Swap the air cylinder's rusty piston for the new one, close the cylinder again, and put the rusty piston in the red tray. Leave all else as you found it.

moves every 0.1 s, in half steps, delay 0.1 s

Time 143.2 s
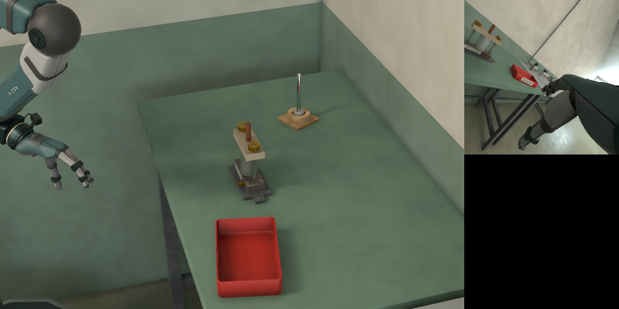C534 R404745595542588477571453448096t515488623i521606624m504606625e412649585

hold
B505500500
B517500500
B533500500
B547500500
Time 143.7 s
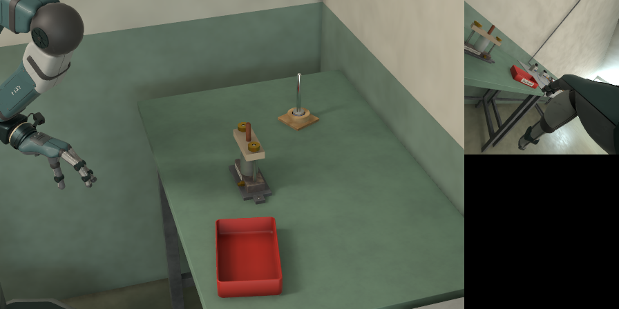C534 R407745595542588477571452448096t515488623i521606624m504606625e414649585

B556500500
B557500499
B551500499
B540500499
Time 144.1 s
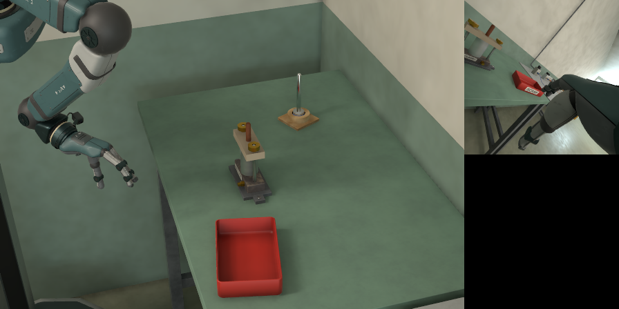C534 R433745595541588477571453448096t515488623i521606624m504606625e441649585

B525500500
hold
hold
hold
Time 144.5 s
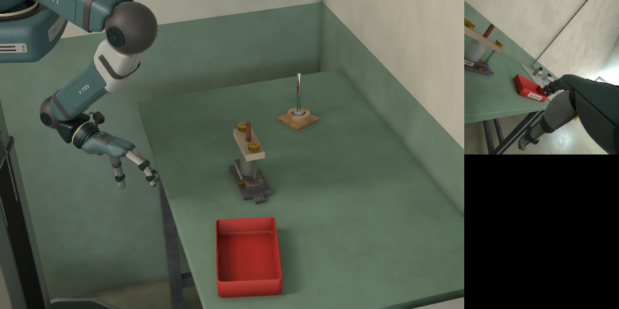C534 R439745595541588477571453448096t515488623i521606624m504606625e447649584

hold
hold
hold
hold
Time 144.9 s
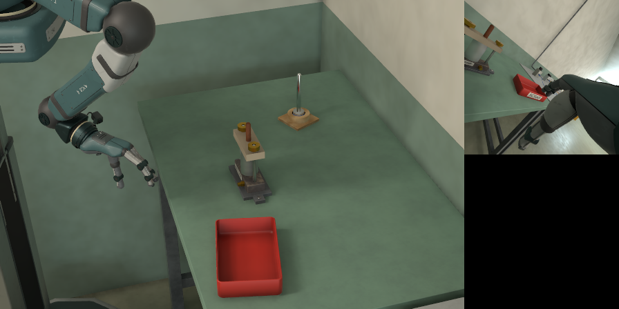C534 R439745595541588477571453448096t515488623i521606624m504606625e447649584

hold
hold
Ri501500500m501500500
Ri502500500
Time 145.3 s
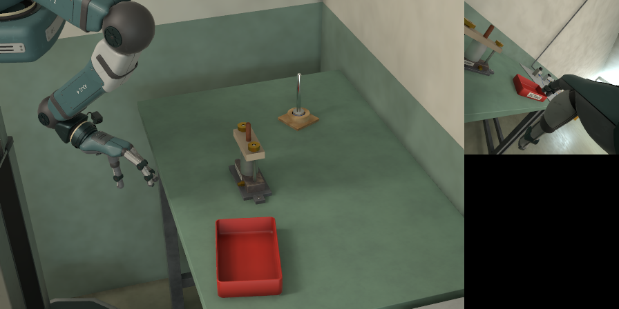C534 R439745595542588477571453448096t515488623i521606624m504606625e447649584

Rm502500500
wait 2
Ri501500500
hold
R502498500t500503501i500496501m500496500
R523486507502492502500t500511501i500485501m500488500
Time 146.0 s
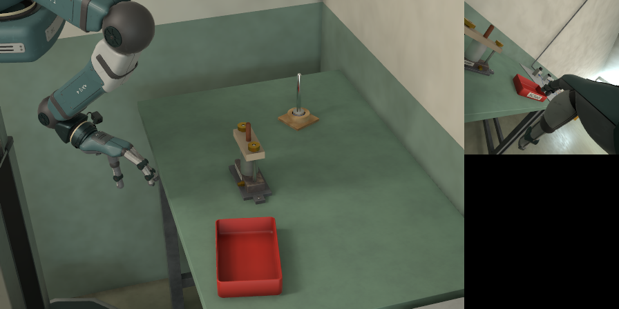C534 R439745595542588477571453448096t515488623i524605624m506606625e447649584

R554470517502484502500t500511501m500488500
R577458524503478507500t500513500i500489500m500488500
R590454529505476513500t500511500i500489500m500488500
R594454530506476520500t500512500i500488500m500488500
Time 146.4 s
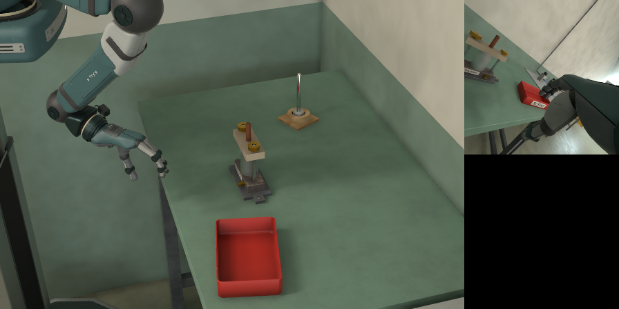C534 R450739598541590483579456456074t515502624i524589626m506592625e455630594

R596456530508476522500t500513500i500489500m500488500
R595456532507478524500t500511500i500495500m500490500
R597458533507480526500t500503500i500496500m500495500
R599462533506480528500t500502500m500496500
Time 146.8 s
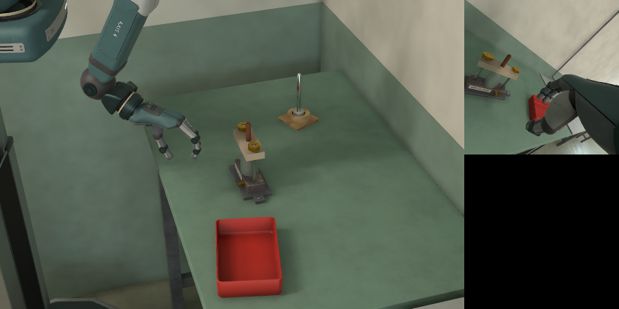C534 R467731604530595492589470467049t515515624i524578626m506579625e455607604

R599466533504482527500m500499500
R599468535505482526500t500509499i500495499m500495499
R599472535503484523500t500502500i500498500m500499500
R599478535502486521500i500501500
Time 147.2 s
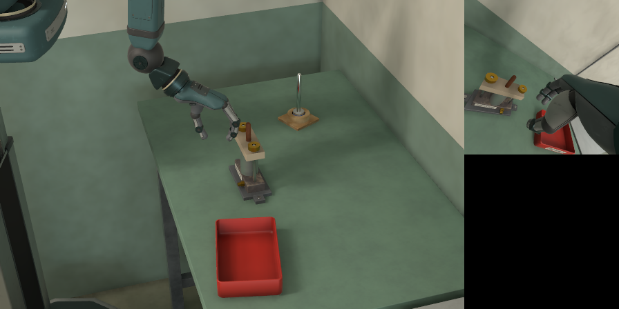C534 R490723612510600499597490480039t515520624i524573625m506574625e449585617

R593484532501488515500m500502500
R576490528500492508500t500499500
R555496522501494504500
R530500512
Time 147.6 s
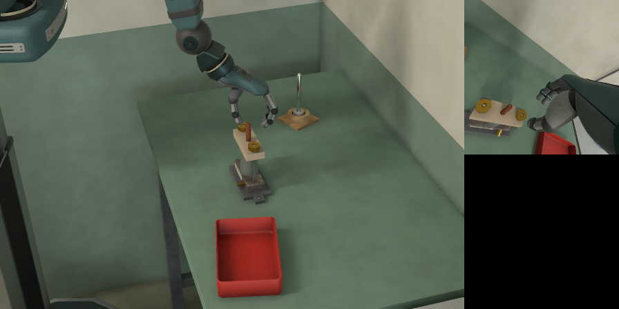C534 R507720617500600500599500488042t515518624i524576625m506575625e449585621

R513500505
hold
hold
hold
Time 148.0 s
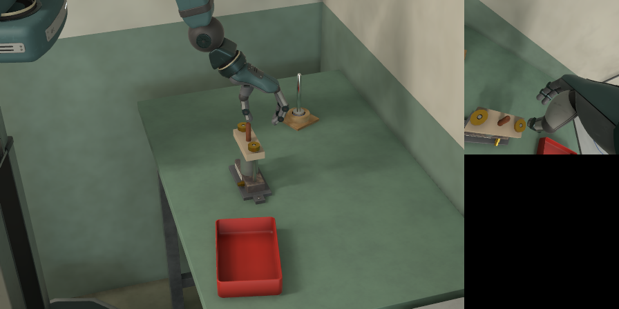C534 R510720619500600500599500488042t515518624i524576625m506575625e450585622

hold
hold
R486514497
R477530495
R477548493500502500500
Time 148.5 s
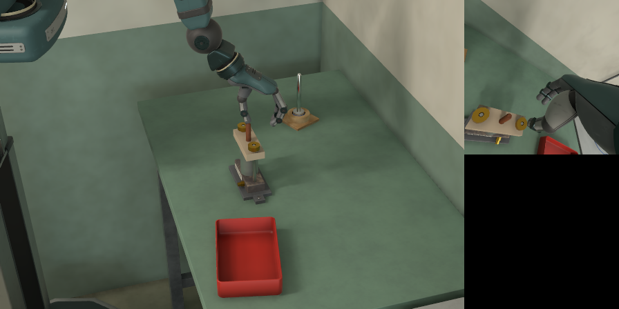C534 R508722618500600500599500488042t515518624i524576625m506575625e450586621

R483558494
R491556496
R496546499
R498536500
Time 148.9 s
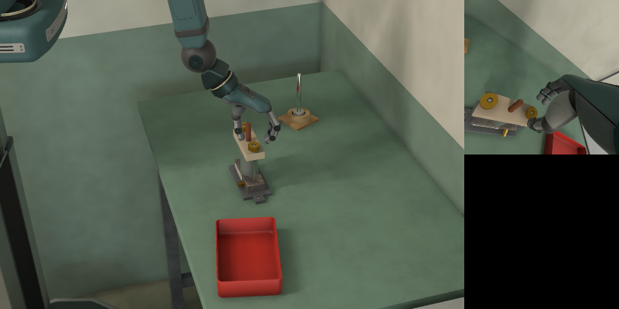C534 R505734617500600500599500488042t515518624i524576625m506575625e455596620

R498530500
R500518498
hold
hold
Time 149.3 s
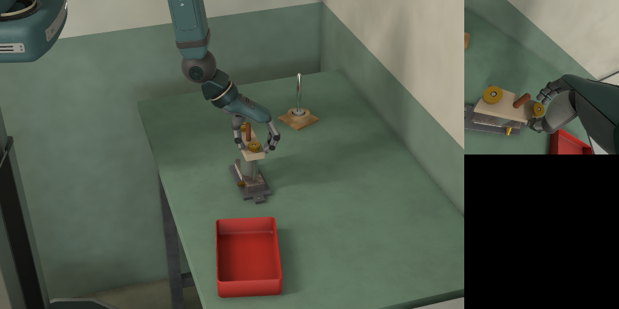C534 R505738617500600500599500487042t515518624i524576625m506575625e457600620

hold
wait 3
R516498481500504500500
R534496464500506500500
R545498469
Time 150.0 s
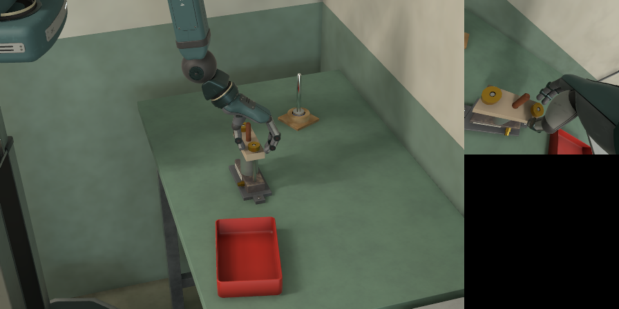C534 R507738615500600500599500486043t515518624i524576625m506575625e456600618

R549498490
R544498515500496500500t501505500
R531500535500492500500t504506500
R505500544500492500500t507505500
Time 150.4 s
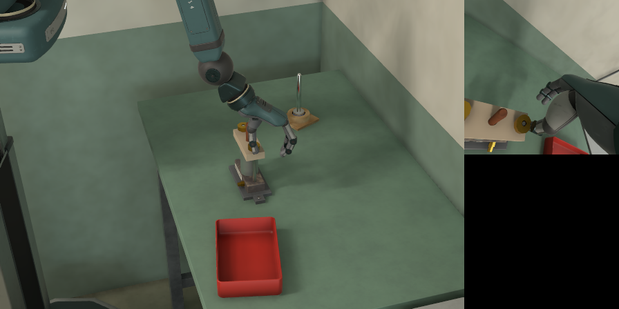C534 R516738614500600500599500487043t509517624i524576625m506575625e457602619

R479502543500492500500t508502500
R460500526t506498500
R452500504500500500500t504495501
R459502479500506500500t501494501
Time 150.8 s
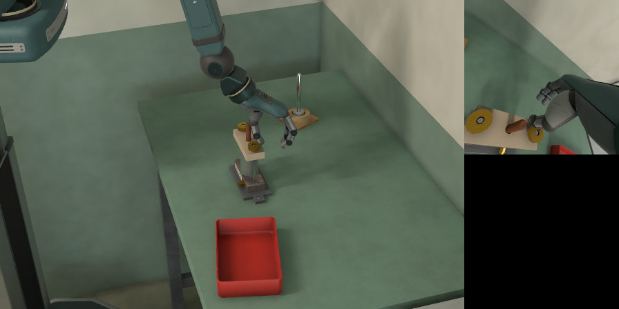C534 R512738621500600499600500491037t519523624i524576625m506575625e457600622

R473502462500510500500t498494501
R499500457500510500500t495495501
R523500460500508500500t493498500
R541500480t493502500
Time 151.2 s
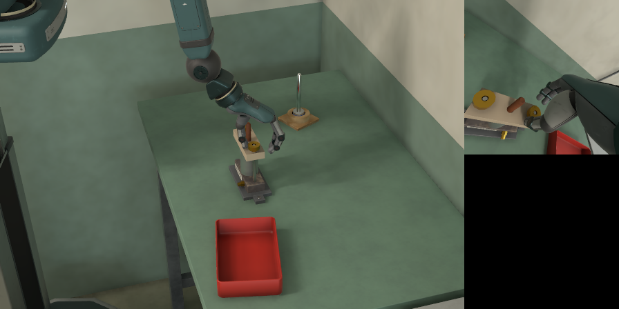C534 R508738615500600500599500486046t521515625i524576625m506575625e456600619

R547500502500498500500t495506499
R537498526500494500500t499508499
R522498541500490500500t504509499
R497500546500490498500t508507500
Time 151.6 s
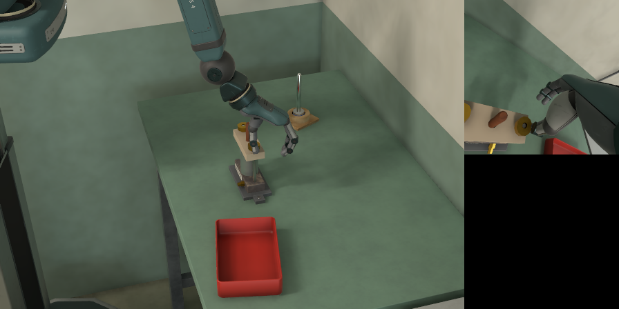C534 R516737615500600500599501487043t506518623i524576625m506575625e457602620

R470502537t509501501
R456502515t508497501
R453502492500502500500t505494502
R463502470500506502500t501492502
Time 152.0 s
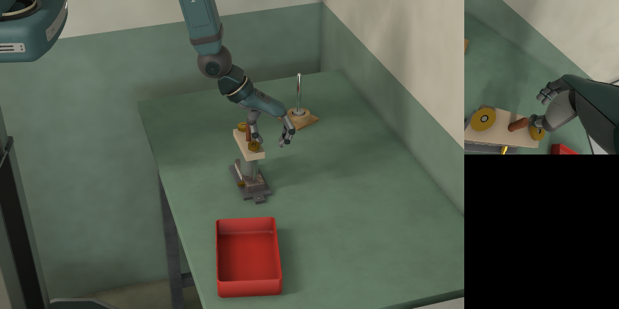C534 R511737621500600500600500490035t519526623i524576625m506575625e457600622

R483502456500510500500t498491501
R511500455500510500500t494494500
R534500466t492499500
R545498491500500500500t493503500
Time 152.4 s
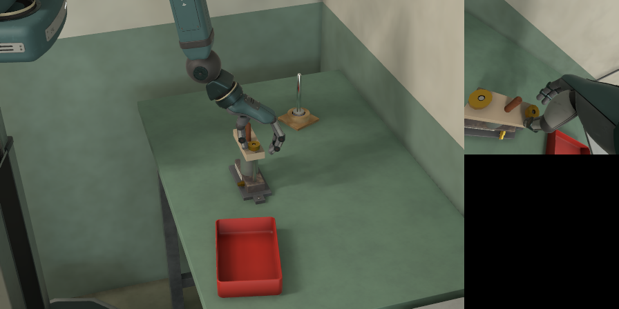C534 R509737613500600500599500485049t519511625i524576625m506575625e456601617

R546498514500496500500t496508500
R530498535500492500500t500510500
R509500545500490500500t506510500
R483500541500492500500t510505500
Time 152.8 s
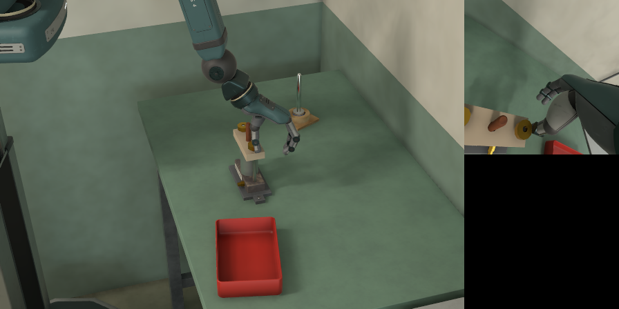C534 R517737616500600500599500488041t506520624i524576625m506575625e457602621

R461502529t510499500
R452502504t507495501
R455502480500506500500t504492501
R475502462500510500500t499491501
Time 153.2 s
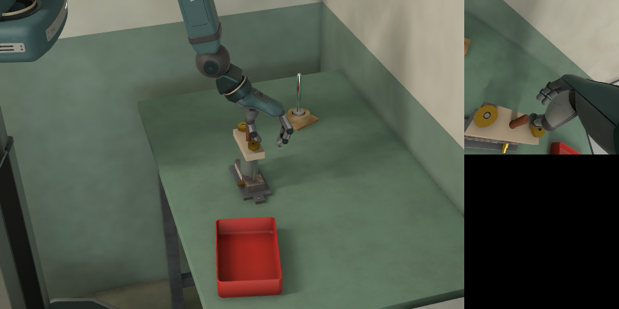C534 R510737620500600499600500490035t520526623i524576625m506575625e457599621

R497502454500510500500t495491501
R522500462500506500500t492495500
R540498476t491501500
R547498502500498500500t493506500
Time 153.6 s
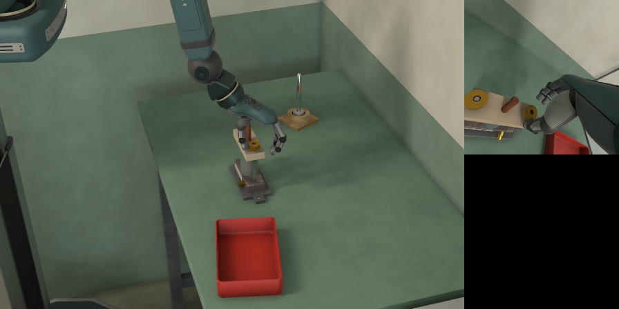C534 R510737613500600500599500485051t517509625i524576625m506575625e456601617

R540498525500494500500t497509500
R520500541500492500500t502510500
R497500546500492498500t508508500
R470502537500494500500t510503500
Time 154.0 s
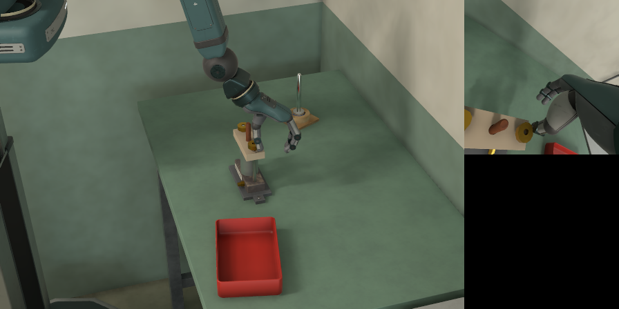C534 R517737617500600500599500489039t507522623i524576625m506575625e457601621

R455502519t509497501
R453502492500504500500t506494501
R461502469500508500500t502491501
R484502458500510500500t498491501
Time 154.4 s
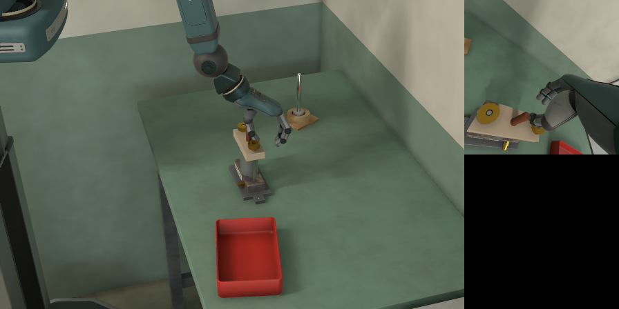C534 R509737619500600500599500489036t522525624i524576625m506575625e456599621

R505502456500508500500t493492501
R511500468500506500500t492498500
Rt492502500
Rt495504500
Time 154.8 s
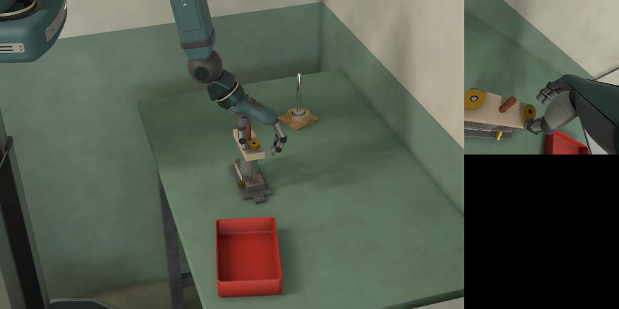C534 R509737612500600500599500484047t517513625i524576625m506575625e456600617

Rt499504500
R502500498
R521500498
R537500500500498500500t501501500
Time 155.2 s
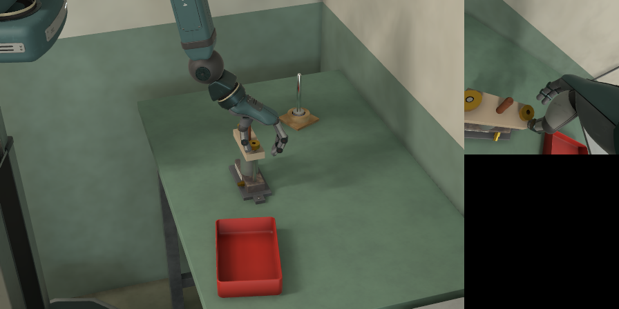C534 R510737612500600500599500484043t514517625i524576625m506575625e456600617

R540498514500496500500
R532500531500492500500t503504500
R511500543500492500500t505504500
R489502545500492500500t507502500
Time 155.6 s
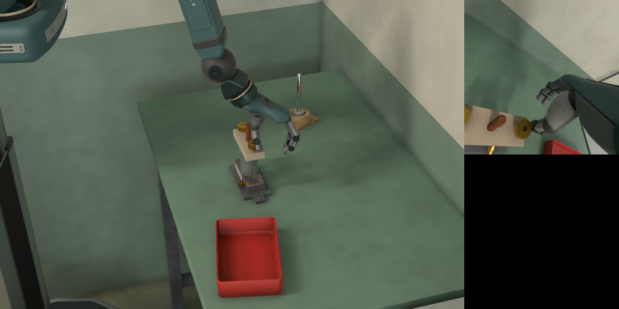C534 R517737616500600500599500488041t512520624i524576625m506575625e457601620

R465502530t505499500
R455500511t502497500
R455500489500504500500t499497500
R463500474500506500500t497503500i500495500m500496500
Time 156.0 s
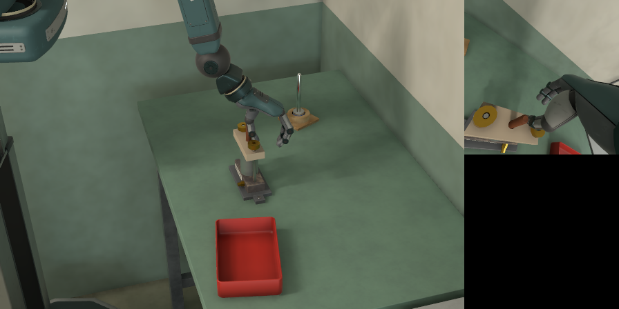C534 R511737621500600500600500491040t519521624i524576625m506575625e457600622

R472500478t497499500
R479500492500502500500i500495500m500496500
Rt499500500i500499500m500501500
R496500501t499505500i500498500m500499500
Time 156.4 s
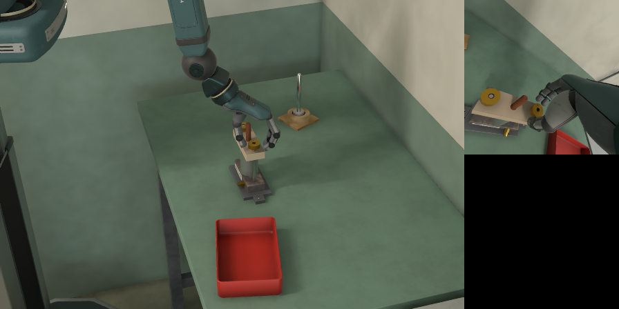C534 R505737617500600500599500488037t516519624i524570625m506571625e456598620

Rt499504500m500497500
Rt499504500i500495500m500496500
Rt500504500i500495500m500496500
Rt500504500i500495500m500496500
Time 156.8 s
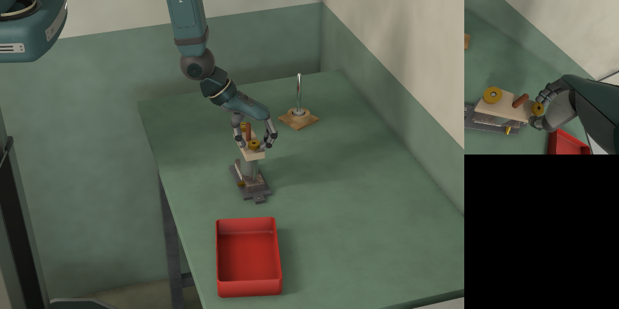C534 R505737617500600500599500488029t515524624i524567625m506569625e456598620

Rt500504500i500495500m500496500
Rt500504500i500499500m500496500
Rt500504500m500496500
Rt500499500m500496500
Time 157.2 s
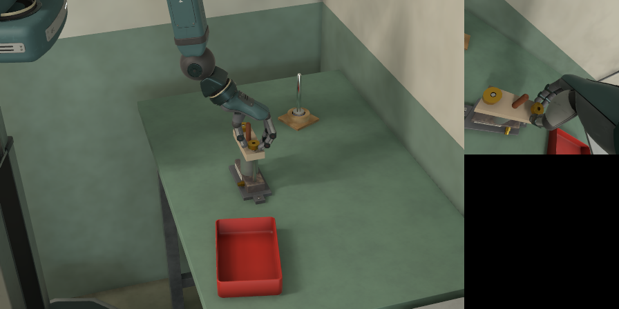C534 R505737617500600500599500488023t515527624i524565626m506565625e456598620

Rt500504499i499495499m500499499
Rt501510497i499492498m500496498
Rt501512497i499492498
hold
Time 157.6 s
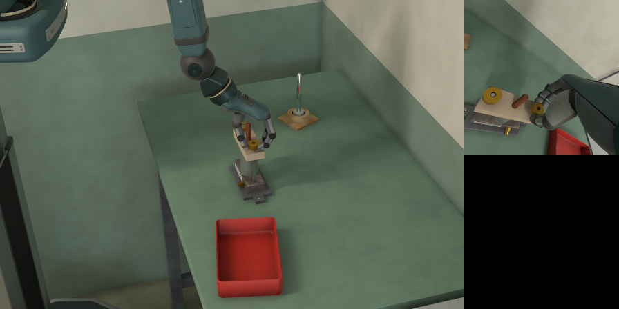C534 R505737617500600500599500488021t515528624i524564626m506564625e456598620

Ri499492498m500496498
Rt501511497
hold
Rt501512497m500496499
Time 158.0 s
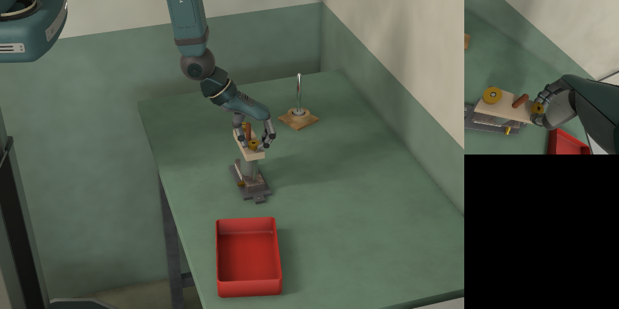C534 R505737617500600500599500488020t515529624i524564626m506563624e456598620

R500490500m500495499
R500470500i499491498
R495458493500502500500t502512497m500495498
R489458485500504500500t502513497m500495498
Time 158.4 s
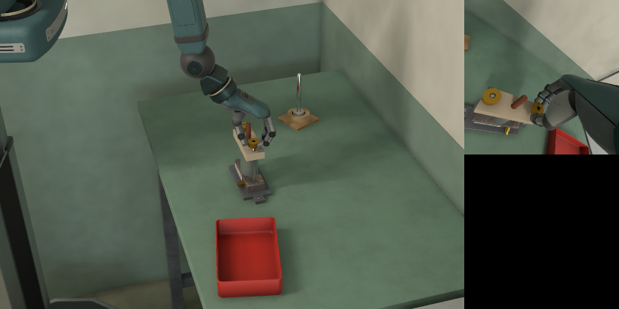C534 R505734617500600500599500488019t515529624i524564626m506563625e455596620

R482476470500508500500t502514496i498491497
R473504453500512500500t502515496m500494498
R465536444500514502500
R460558438500514500500
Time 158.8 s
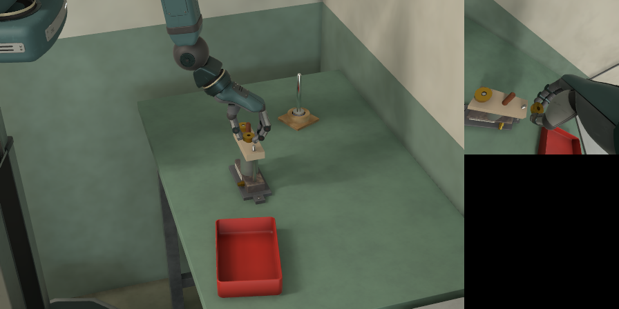C534 R501729612500600500598500482019t515529624i524563626m506563625e452591616

R464574439500514500500
R466582446500514500500
R473588455500512500500
R479592465500510500500
